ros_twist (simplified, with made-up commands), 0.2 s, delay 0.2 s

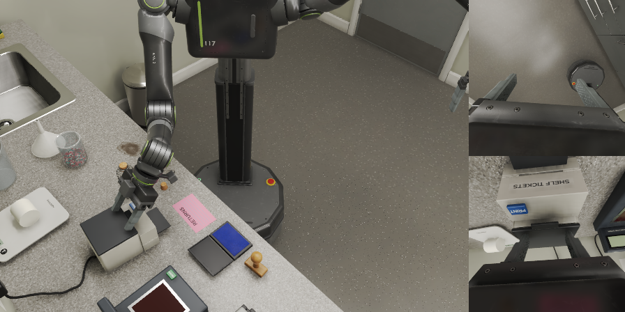R 676 -263 122, 41 -49 -77, 77 64 0, 66. L 470 642 364, 0 0 -100, 0 -100 0, 110. Camera 1303 72 1073, -67 -4 -74, -5 100 -1

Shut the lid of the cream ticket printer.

right_twist: {linear: {x: -0.019, y: 0.027, z: 0.154}, angular: {x: 0.01, y: 0.02, z: -0.03}}
right_gripper: {position: 0.106}
left_twist: {linear: {x: 0.004, y: 0.001, z: -0.002}, angular: {x: 0.00, y: 0.00, z: 0.00}}
left_gripper: {position: 0.110}
